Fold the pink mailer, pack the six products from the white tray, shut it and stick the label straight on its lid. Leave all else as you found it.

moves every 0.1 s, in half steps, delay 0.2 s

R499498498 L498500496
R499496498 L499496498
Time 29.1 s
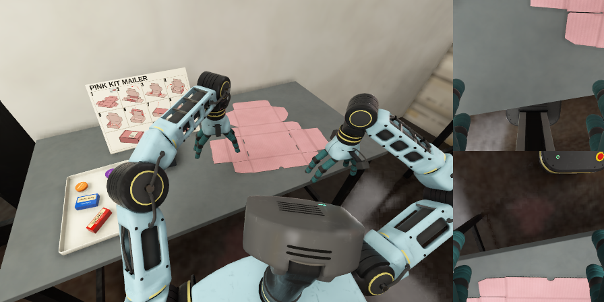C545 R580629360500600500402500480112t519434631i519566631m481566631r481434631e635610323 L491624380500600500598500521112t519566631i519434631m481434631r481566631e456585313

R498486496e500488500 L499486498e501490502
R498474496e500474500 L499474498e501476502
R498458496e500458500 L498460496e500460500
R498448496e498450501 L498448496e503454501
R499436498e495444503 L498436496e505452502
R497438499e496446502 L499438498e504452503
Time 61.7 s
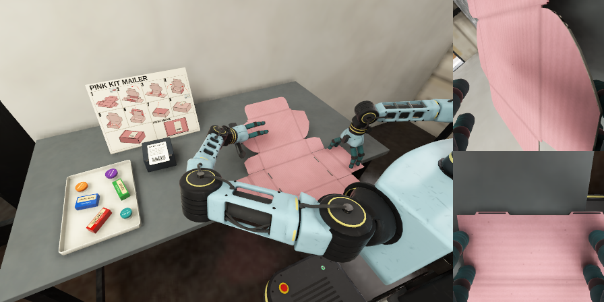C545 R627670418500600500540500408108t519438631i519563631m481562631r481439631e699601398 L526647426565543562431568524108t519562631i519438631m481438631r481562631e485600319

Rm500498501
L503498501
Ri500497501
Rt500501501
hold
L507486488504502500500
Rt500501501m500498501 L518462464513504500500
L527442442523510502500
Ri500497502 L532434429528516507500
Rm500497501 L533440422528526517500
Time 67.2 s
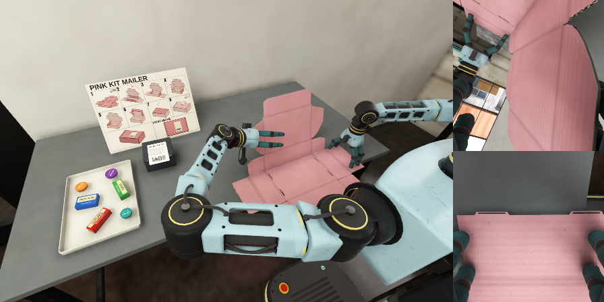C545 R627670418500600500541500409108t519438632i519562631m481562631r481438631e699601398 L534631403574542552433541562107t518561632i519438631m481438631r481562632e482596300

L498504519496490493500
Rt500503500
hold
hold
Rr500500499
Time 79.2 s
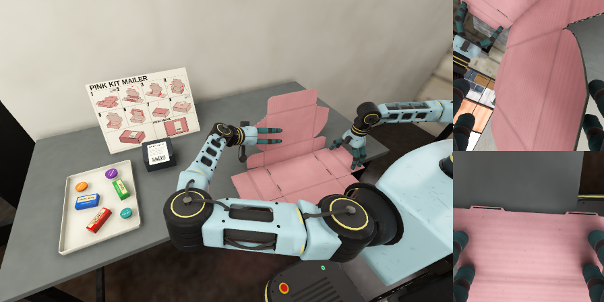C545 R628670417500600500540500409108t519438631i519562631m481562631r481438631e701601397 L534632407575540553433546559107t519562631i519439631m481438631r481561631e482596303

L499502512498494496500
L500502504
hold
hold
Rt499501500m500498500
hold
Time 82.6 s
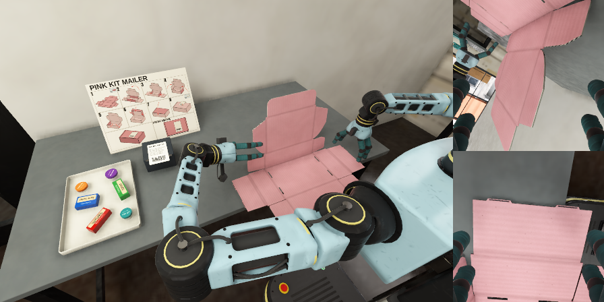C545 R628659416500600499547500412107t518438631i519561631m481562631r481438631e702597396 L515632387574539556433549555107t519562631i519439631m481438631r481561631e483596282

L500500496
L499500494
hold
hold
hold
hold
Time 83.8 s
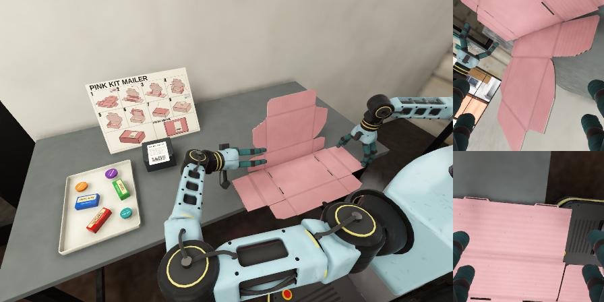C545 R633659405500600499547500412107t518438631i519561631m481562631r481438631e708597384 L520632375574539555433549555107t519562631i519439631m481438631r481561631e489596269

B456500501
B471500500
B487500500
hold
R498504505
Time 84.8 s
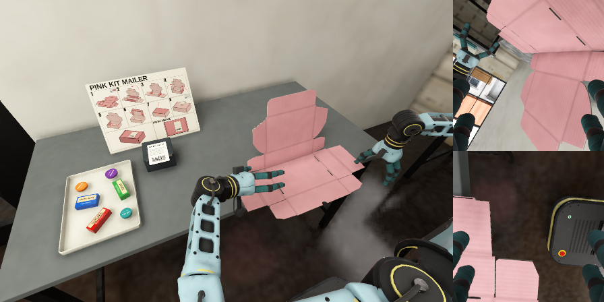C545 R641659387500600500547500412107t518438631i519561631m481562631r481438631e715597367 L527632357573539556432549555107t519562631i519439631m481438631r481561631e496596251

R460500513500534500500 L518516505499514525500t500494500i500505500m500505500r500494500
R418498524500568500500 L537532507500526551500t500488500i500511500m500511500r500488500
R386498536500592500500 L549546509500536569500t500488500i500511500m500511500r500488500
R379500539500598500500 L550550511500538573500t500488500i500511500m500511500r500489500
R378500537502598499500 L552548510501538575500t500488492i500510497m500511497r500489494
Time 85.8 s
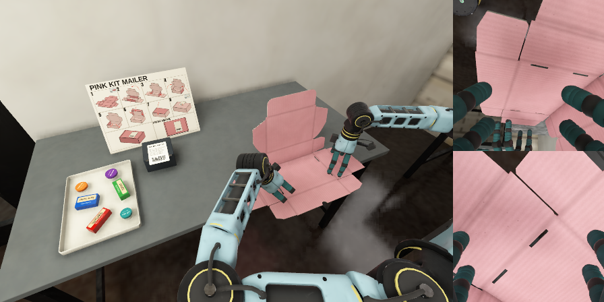C545 R603659399501600499445499417107t518438631i519561631m481562631r481438631e677600382 L543650359538587531444495583048t518529614i519465619m481466619r481531616e494594272

R401520530503582501500 L594566479515512573500i500503496m500503496r500498498
R424538522504564503500 L604566467524502562500t500496498i500504499m500504499r500496499
R457554512504538503500 L603568461527496551500t500500499i500502498m500502498r500499499
R481558507 L594570465527494542500t500497498i500505498m500505498r500495497
R499552503 L564572480520496528500t500501500i500499499m500499499r500501500
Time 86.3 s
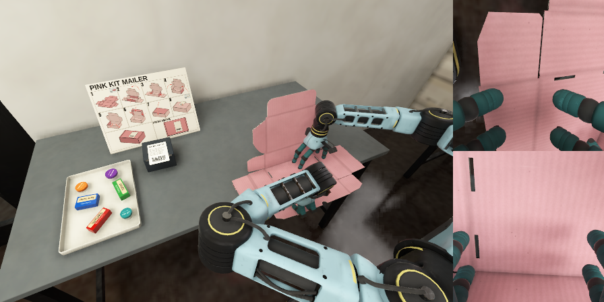C545 R582665406501600499408500461107t518438631i519561631m481562631r481438631e653603379 L562665355493592539464462585035t518525611i519474611m481474611r481525611e501596298

R503540501 L530568498i500499500
R502522499 L497546526t500502501e514518515
L481522547e501500502
Rr500501500 L482504545e498488501
hold
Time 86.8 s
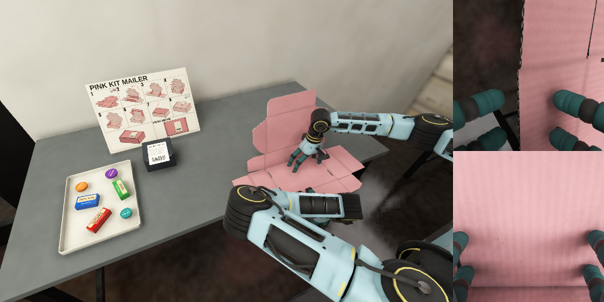C545 R581670406500600500407500462108t518437631i519561631m481562631r481437631e652605378 L568677357481586546468450580036t518526611i519474611m481474610r481526611e510603311

Rt501502500i500501500r500502501
L499496503
L498476505
Rm500500501r500503502 L496452511
Rt500502501r500503501 L494436519
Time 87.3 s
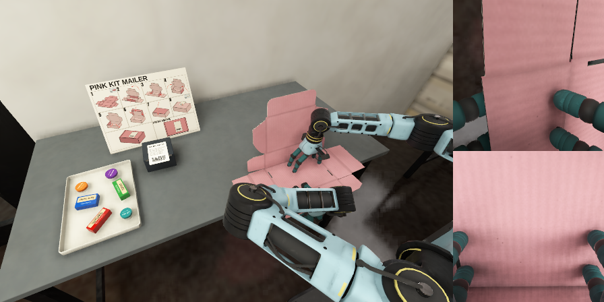C545 R581670406500600500407500462108t519437630i519561631m481562631r481437631e652605378 L567676360481587546468450580037t518526611i519474611m481474610r481526611e510602311

L490434525
Ri500501501 L485438538
Rt500502501r500503501 L481444547497498499500m500501499
Rr500503501 L477456558495498498500
Rt500502501e499508498 L475470563491500495500i500502498e504476505
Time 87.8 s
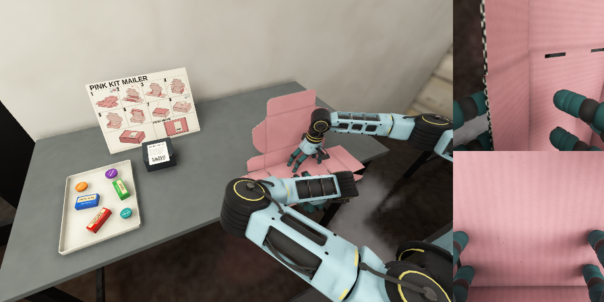C545 R581670406500600500407500463108t519438631i519562631m481562631r481438631e652605378 L564663366481587546468450580038t518526611i519472612m481472612r481526611e508595309

Rr500504501 L473486569488500495500m500502498
L474500570488500495500
Rm500499500 L473516569487500495500i500502498
Rr500504502 L476526561488500495500i500502498m500502498
Rt500502502i500499500 L483524542491500495500
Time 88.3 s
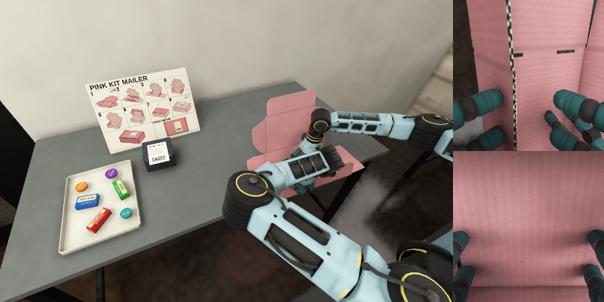C545 R581670406500600500407500463108t519438631i519562632m481562631r481438631e652605378 L559661379484591538466458584037t518526611i519474611m481473611r481526611e510593312

Rm500499500 L491514522i500500501
Ri500499499 Li500499501m500501499
Rt500503501
R504522498t500503500 Li500499501
L497504504503498501500
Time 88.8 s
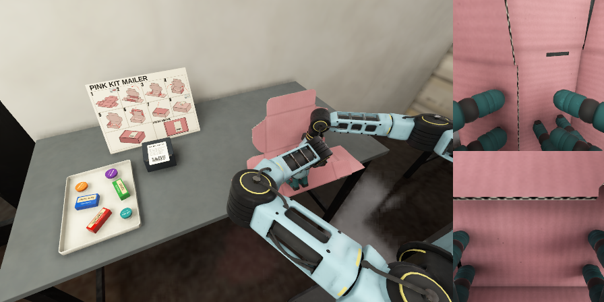C545 R581670406501600500407501463108t518438632i519562631m481562631r481438631e651605378 L557663384486593534465463586036t518526611i519474610m481474610r481526611e511595314

Rr500504501 L506490484506498504500
L514478464511500504500m500500501
Ri500498501 L522474445513500505500i500498502m500499501
Rm500498501r500504501 L525482441513500505500
L523494447510500506500i500500501m500499501
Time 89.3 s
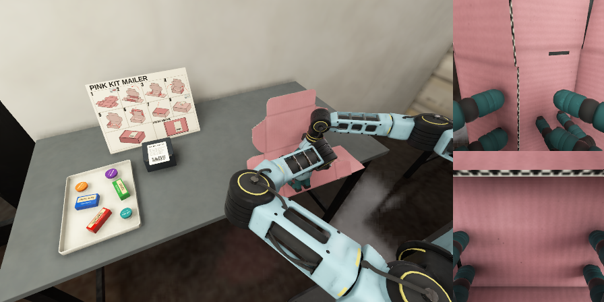C545 R581670406500600501407501463108t519438631i519562630m481562631r481438631e652605378 L559660379485591539466458584037t518526611i519473611m481475610r481526611e509593311

L519502457507500505500i500501499m500499501e496494495
Ri500498502 L514506469506500504500i500501499m500499501
L511506477m500499501
L508508480503500501500
Rm500498501r500505501 L507508483
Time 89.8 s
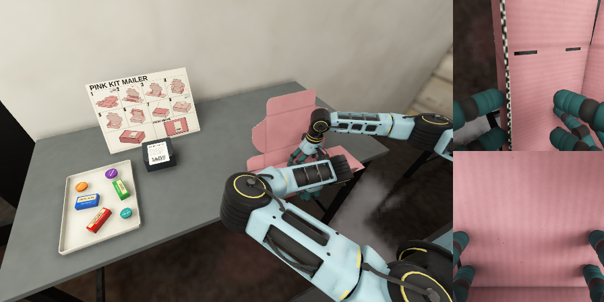C545 R581670406500600500407500463108t519438631i519562631m481562631r481438631e652605378 L563659370482587546467451581037t518526611i519474611m481473611r481526611e508593309

Ri500497501
hold
L502502499
Rt500503501
Rm500497501
Rr500505502
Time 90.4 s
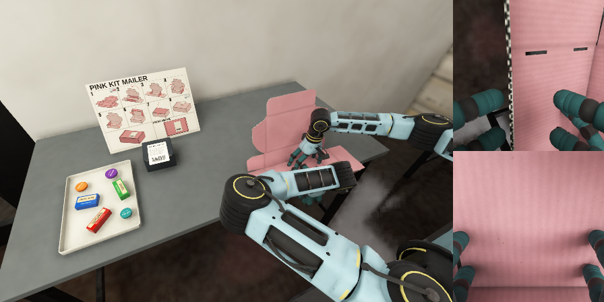C545 R581670406500600500407500463108t519438631i519562631m481562631r481438631e652605378 L564660367482587546467450580037t518526611i519474611m481473611r481526611e508593309

hold
L499500503
Ri500496501 L498500505
hold
Rt500504502
L501502502501500502500
hold
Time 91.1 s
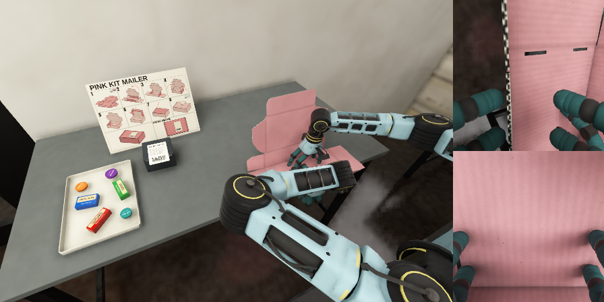C545 R581670406500600500407500463108t519438631i519562631m481562631r481438631e652605378 L563660368482587546467450580037t518526611i519474611m481473611r481526611e508593309

hold
L462510490480500492500t500511509i500487511m500488510r500513511
L421518480461500484500t500518519i500484520m500484519r500517520
L394524474447500477500t500517518i500486517
Ri500496501 L388526475444500476500m500493510
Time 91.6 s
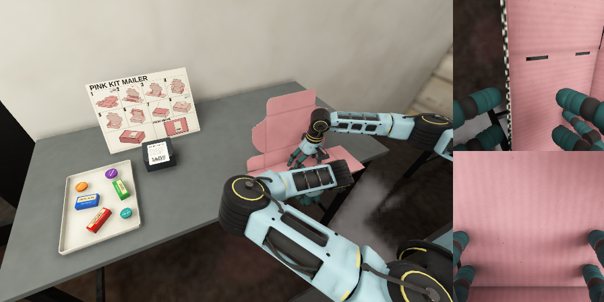C545 R581670406500600500407500463108t519438631i519562631m481562631r481438631e651605378 L558662366484591537466459585056t519537621i519464621m481464621r481535621e505593305

L394524487447500479500i500495504m500495504r500505504
Rt500505501 L405522506455500482500
Rr500506502 L431514540470502488500
L461506570
L498500588
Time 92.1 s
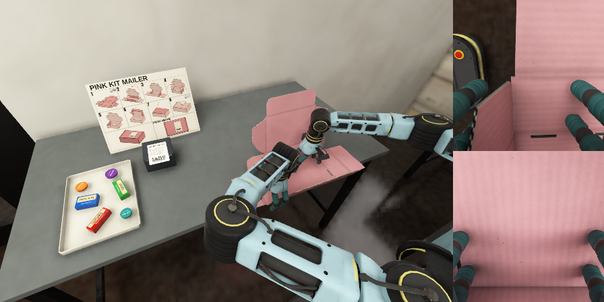C545 R581670406500600500407500463108t519438631i519562631m481562631r481438631e652605378 L536667364500600502463498593075t519546631i519455631m481454631r481546631e501595298

L527502587
L557502575m500502501e552500570
L579502557
L592500546m500502501
L584500535m500502500
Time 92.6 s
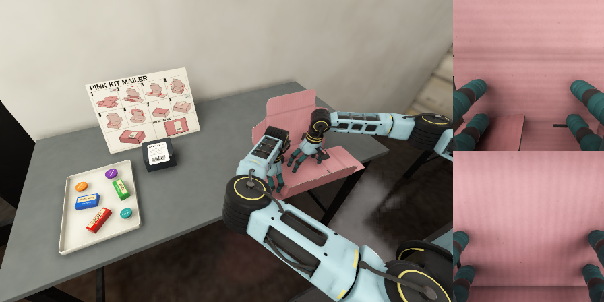C545 R581670406500600501407500463108t519438631i519562631m481562631r481438631e652605378 L542668381501600499464501593076t519546631i519454631m481453631r481546631e511596314

L522500514
L452500488
Rt500505501i500495502 L397500470504498498500
L380502465504500494500m500499500
L377502471505500487500m500499500
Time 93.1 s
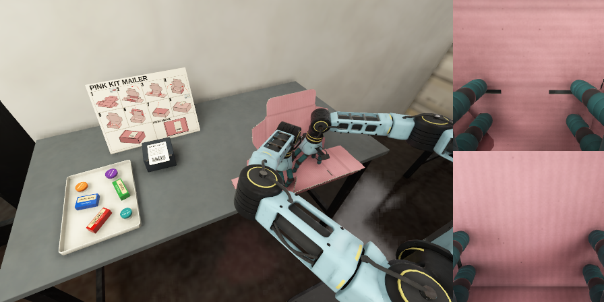C545 R581670406500600501407500463108t519438631i519562631m481562631r481438631e652605378 L543667383500600500463500593076t519546631i519454631m481456631r481546631e512596315

L379502484507500479500m500499500
L389500514510500475500m500499500
Rt501505502 L409502547509500478500
L450500576507500483500
Rm500497501 L491502582505500488500
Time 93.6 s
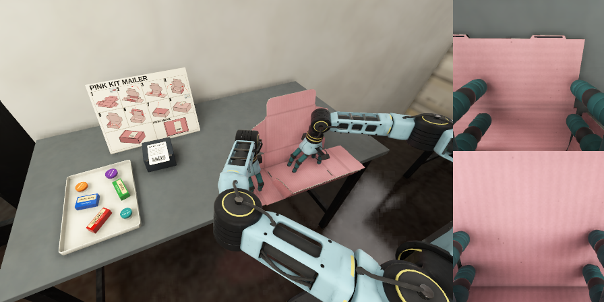C545 R581670406500600501407500463107t519439631i519562631m481562631r481438631e652605379 L517667382515599506464500593076t519546631i519454631m481455631r481546631e505599304

Rt500505502 L537500549502500499500
Ri500495502 L566500503498498510500
L573498458495500518500e478476477
L565500433493500521500e472470465
Rt500504501 L570500439490500525500
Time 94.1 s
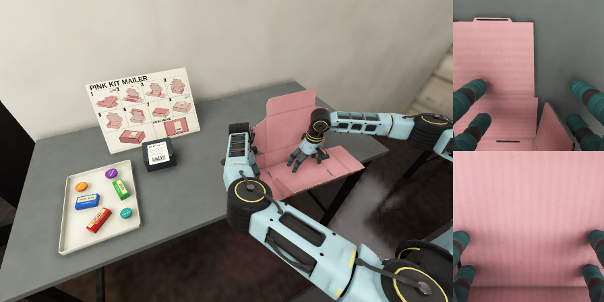C545 R581670406500600500407500463107t519439631i519562631m481562631r481438631e652605378 L523667389515599506463500593076t519546631i519454631m481455631r481546631e509599311

L585500461489500523500
Rm500497501 L598502492491500518500
Ri500495501 L602502517
L603502532
L593502535m500499500r500498500
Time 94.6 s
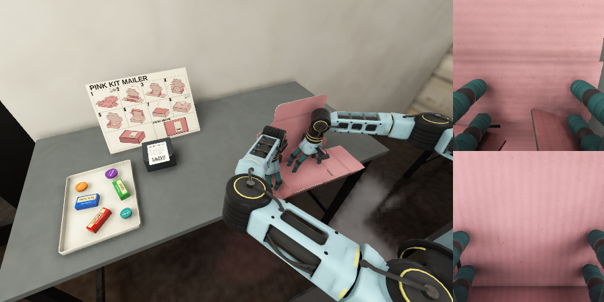C545 R581670406500600500407500463107t519438631i519562631m481562631r481438631e652604378 L541667382500600501463499593076t519546631i519454631m481455631r481547631e511595313

L542500517
L484500494
L442500477
Ri500494502 L428500471r500501500
L428502471r500502500
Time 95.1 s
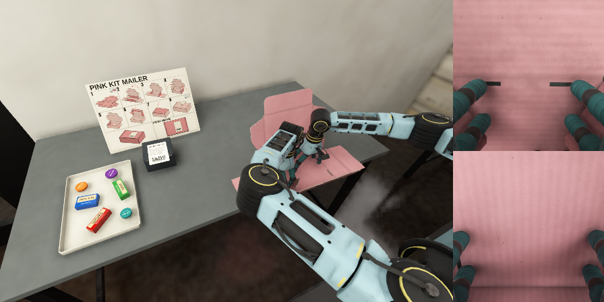C545 R581670406500600501407500463107t519438631i519562631m481562631r481438631e652604378 L547667384500600500463500593076t519546631i519454631m481455631r481544631e514596317

Rt500504502r500506501 L431502473498500501500
L454502483
L476500492
hold
hold
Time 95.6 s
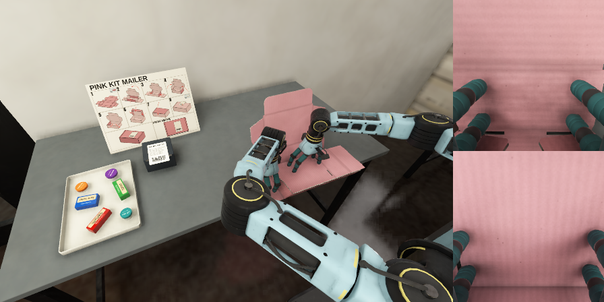C545 R581670406500600500407500463107t519438631i519561631m481561631r481439631e652604378 L534668379500600500463500593076t519546631i519454631m481454631r481546631e508595309

hold
R505522493500496500500 L480492477502468490500t500497499i500503498m500502498r500497498
R508522489500494500500t500505501i500495502r500504502 L457484454501434479500t500490489i500514484m500513484r500486484
R508522485500492500500 L442478435500410469500t500485483i500516482m500515483r500485483
R509522482498490501500 L443478430499406465500t500486484i500513484m500514484r500487484
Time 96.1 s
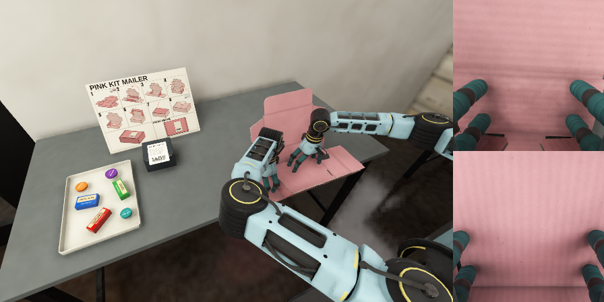C545 R581670406500600501408500462107t519438631i519562631m481562631r481440631e652604378 L531666376505600501448501586067t519542629i519459628m481458628r481541628e504595304

R507522483r500503501 L453484432493406463500t500494493i500503496m500504496r500497496
L464492435487408460500t500497499i500506498m500507497r500493497
R504522498497500499500 L476500441483410455500t500498497i500503497m500503497r500497497
R503522505497502499500m500498501 L481504443482412453500t500496498i500507497m500506497r500493497
R501522506 L485508443479412452500t500490494i500514492m500514493r500486493
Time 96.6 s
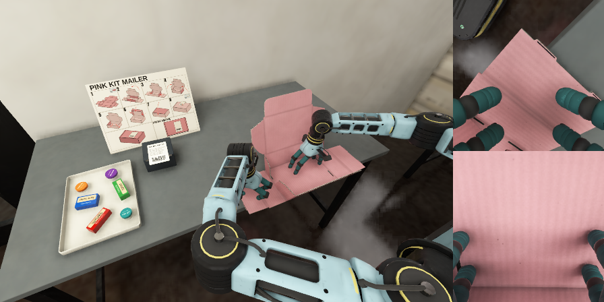C545 R582670404500600501409500459107t518438631i519562631m481561631r481439631e653604379 L522663361530595509409526531039t519528614i519473614m481473614r481527614e496597282

Rr500503501 L487518446479416452500t500499499i500501499m500502499r500499499
L493548459482430458500t500495495i500507494m500508494r500492494
R503522505500502500500 L502576472487448469500t500505501i500492502m500492501r500508501
L525576497491470482500i500493501m500493501e502516499
L547552515e502510521
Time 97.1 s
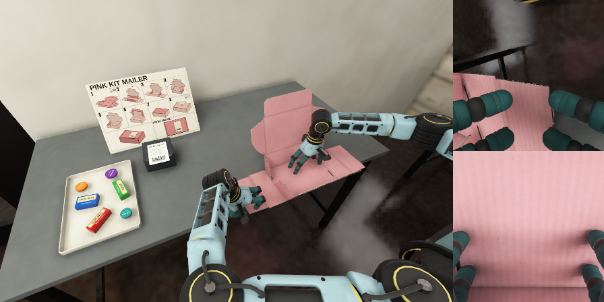C545 R582670405500600500409500459107t519438631i519562631m481561631r481439631e652605378 L520670350551583521421555473025t519522609i519481609m481481609r481519609e494600267

Rt500504501i500495501m500498500r500503501 L557510526499496498500
L554474525
L541438520
L529418519
Rm500499501r500503502 L520410528
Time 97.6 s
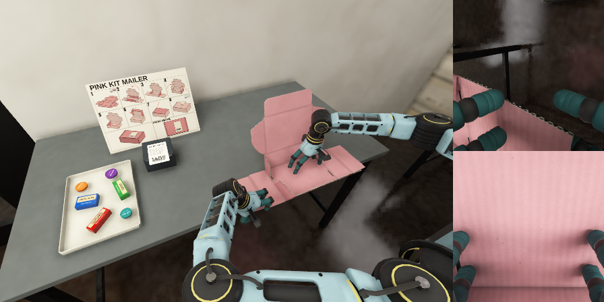C545 R581670405500600500409500459107t519438631i519562631m481561631r481439631e652604378 L530671354553582523425557468037t519526611i519474610m481474611r481527611e494600270

L520414541
L525422557r500499499
Rr500503501 L530430566
L536438574
L541444576
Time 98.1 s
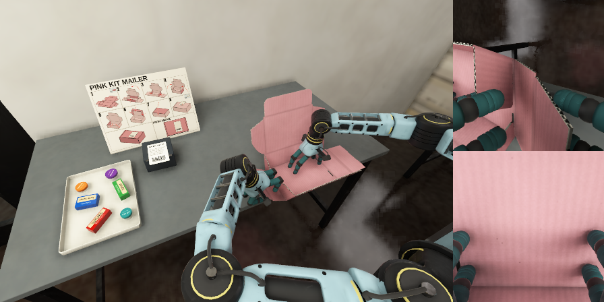C545 R581670405500600501409500459106t519439631i519561631m481561631r481438632e652604378 L535653362553582523425557468037t519527611i519474610m481474611r481527611e495596276

Ri500495502r500502501 L550454576
L560462573e521484574
L574474564t500499499e522484572
L572484552
L527494529
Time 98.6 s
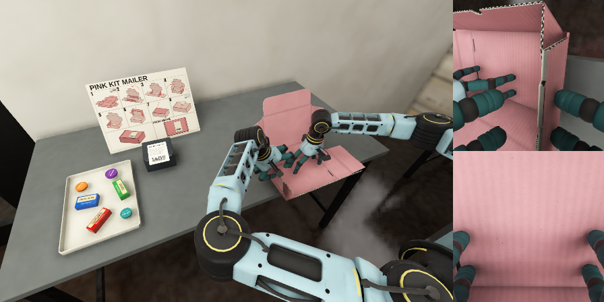C545 R581670405500600501409500459106t519439631i519561631m481561631r481438631e652604378 L547643378553582522425557468037t519527611i519474610m481474611r481526611e499593293

Rm500500501 L469504509
Rr500502500 L429512488
L417518476
Rt499503502m500499500 L416518470
Rt499502502i500496502m500500499 L418514469t500501500
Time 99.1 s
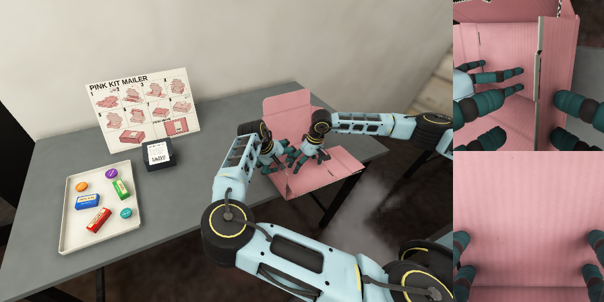C545 R581670405500600501409500460106t519439631i519561631m481562632r481439631e652604378 L542643379553582523425558468036t519526610i519474610m481474611r481526611e498593292

R504522503 L420502468
Ri500496501 L425488470497500504500
L454466483489500523500
Rt499503500i500497501 L484454494481500543500
Ri500497501 L504462503482500540500
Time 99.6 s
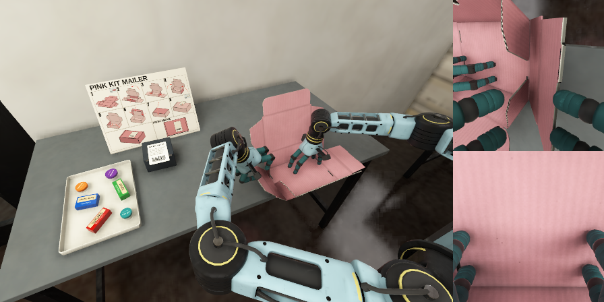C545 R581670405501600500408500460106t518438632i519561631m481561631r481439631e652604378 L525642372550584522423555467036t519526610i519474610m481474611r481526611e496593284

L504478505
Ri500497501 L502494504
Rm500500501r500501501
Rt500502501
Rr500501501
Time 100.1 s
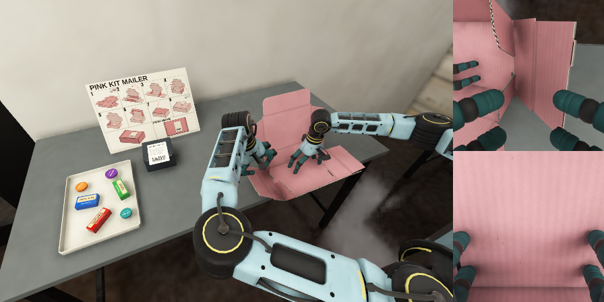C545 R581670405500600500408500460106t518439631i519561631m481562631r481439631e652604378 L525637372535593515415538463036t519526610i519474610m481474611r481526611e497588288

hold
hold
L504502503
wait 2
Ri500498501 L502500504
hold
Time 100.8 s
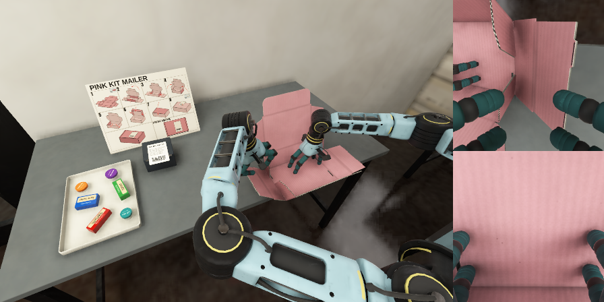C545 R581670405500600500408500460107t519438631i519561631m481562631r481438631e652604378 L525638372535593515415538463036t519526610i519474610m481474611r481526611e497588288

hold
R504476503t500512500i500488500m500489500r500512500 L545492516492500520500t500512510i500487512m500487511r500513512
R501432502 L590484529484502537500t500520519i500475520m500475520r500525520e536458578
R503388501t500511500i500489500m500489500r500511500 L624484540482502545500t500528518i500471518m500471518r500529518e558446610
R511372495500494500500t500503499i500497499m500491499r500503499 L631490541484500541500e572458616
R539394483500466500500t500504500i500496500m500497500r500504500 L626510543488500530500i500488503m500489503r500512503e581478612
R570430475500432500500i500496500m500496500r500504500 L617528548493500521500t500505501i500495501r500505501e590492607
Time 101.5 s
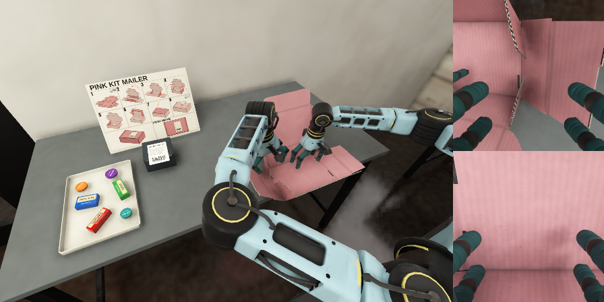C545 R581658406500600500408500460083t519451631i519550631m481551632r481450631e654597380 L540636378516599506409517462086t519551630i519449630m481448630r481551630e506581304

R597466470500408500500t500510500i500484500m500486500r500515500 L605548551494500514500m500498500e589508592
R609486469499396498500t500501500i500498500m500498500r500502500 L592556546496500511500
R614498464499390498500t500508500i500487500m500487500r500513500 L563566529499500507500
R615500462498388496500t500496500i500505500m500505500r500495500 L530572512
R613500463498388496500 L507576501
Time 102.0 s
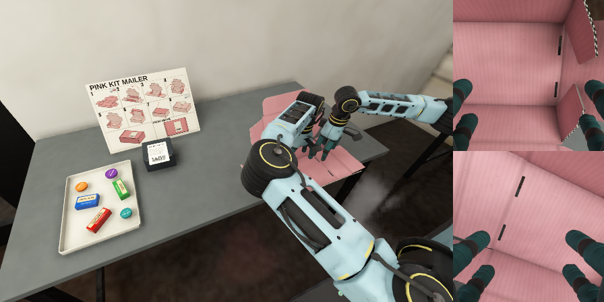C545 R598646400499600501445500417068t519457631i519541631m481541632r481458631e676594382 L563644388501600499408500461102t519559631i519441631m481441631r481559631e524582324

R609504464498392496500 L499578498
R600528469499402498500 L499576498
R585558474499416498500 L499574498
R555592484498444496500 L499568498
R524606495 L498560496
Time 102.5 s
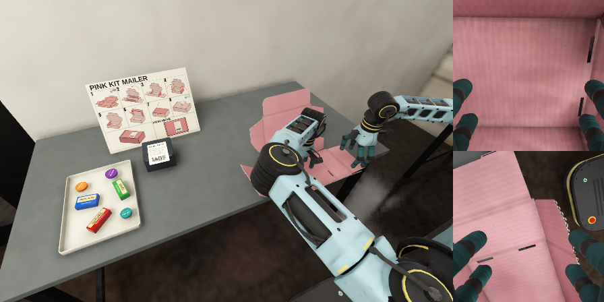C545 R622649393499600501522501402074t519454631i519545631m481545632r481455632e699596376 L565661389500600500408500461102t519559631i519441631m481441631r481559631e526590326

R504580500 L496548497
R499540498500500500500 L498536496
L498522496
Lt500499500
Lr500499500
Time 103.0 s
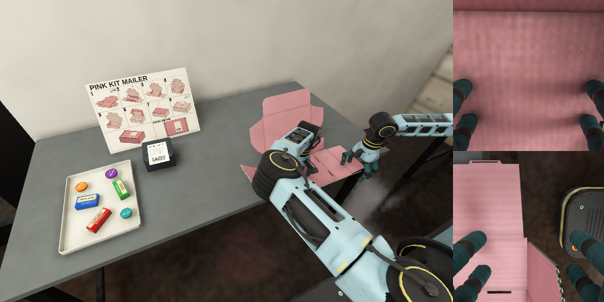C545 R627665392500600500539500408075t519454631i519545631m481546632r481454631e701601375 L565670389500600500408500461103t519560631i519441631m481441631r481559631e527594326

Li500501500
hold
R498500501
Lt500498501
R496500502 Li500501501m500500501r500498501
R495500504
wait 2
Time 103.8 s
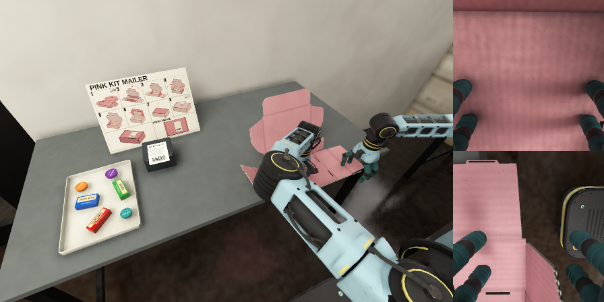C545 R627665392500600500539500408075t519454631i519545631m481546632r481454631e700601375 L565670389500600500408500461103t519560631i519441631m481441631r481559631e527594326

Lt500498501
Li500502501r500498501
Lt500497501
R492504511
R479512539e470500512
R462518563e452500519
R444514576 Lr500497500
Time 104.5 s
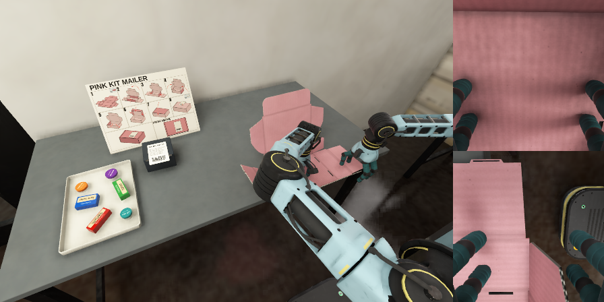C545 R625666395500600500539500408075t519454631i519545631m481546632r481454631e698601376 L565670389500600501408500461103t519559631i519440631m481441631r481559631e527594326

R426506567
R410502539m500499500 Li500503501
R402500508
R399500480 Lt500497501r500498501
R408500462m500498500
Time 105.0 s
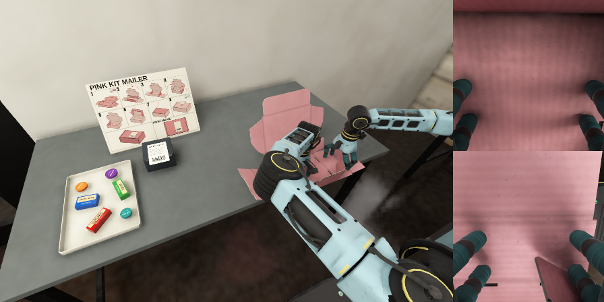C545 R610667406500600499539499408075t519454631i519545631m481547631r481454631e680602381 L565670389500600500408500461103t519559631i519441631m481441631r481559631e527594326

R429500455 Lm500501500
R453500458
R476500474 Lt500496501i500504501
hold
Rm500501500
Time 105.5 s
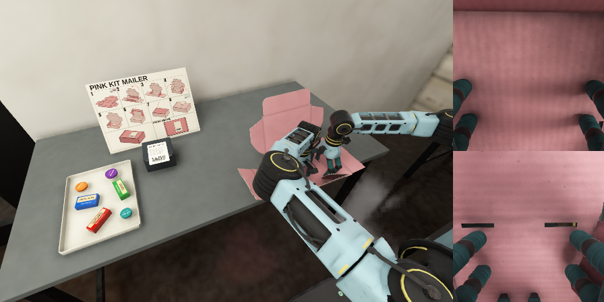C545 R596667398500600500539500408075t519454631i519545631m481544631r481454631e669603381 L565670389500600500408500461103t519559631i519440631m481441631r481559631e527594327

R507500510 Li500504501
R527500532m500502500
R554500551
R582502562 Li500505501
R601502566497500504500m500502500
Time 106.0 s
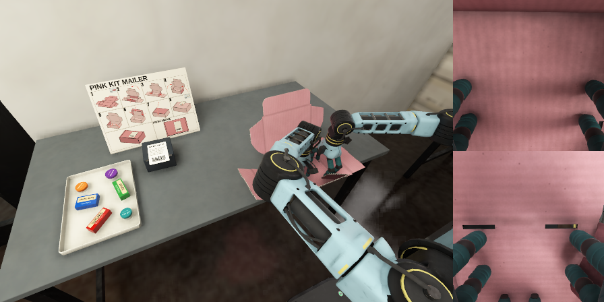C545 R600667402500600500539500408075t519454631i519545631m481545631r481454631e672603381 L565670389500600500408500461103t519559631i519440631m481441631r481558631e527594327

R609502569495500512500
R600500578492500520500m500500499
R578502591490500525500m500499500
R544502603489500523500 Li500505502
R502502613492500520500
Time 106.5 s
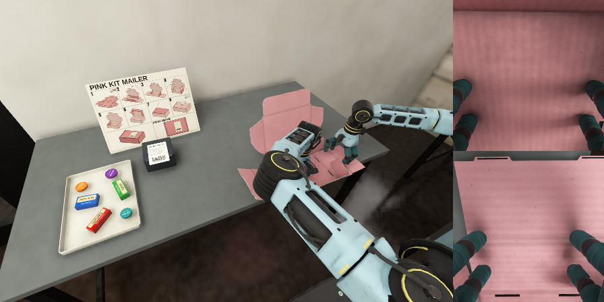C545 R621667418490599495539500408075t519454631i519545631m481546631r481454631e689603379 L565670389500600501408500461103t519559631i519441631m481441631r481559631e527594326

R462500592495500513500 Lt500495502m500502501
R433500531500500504500 Li500506502
R431500469505500496500
R462500423509500487500m500501500
R496500404511500481500 Lr500498502
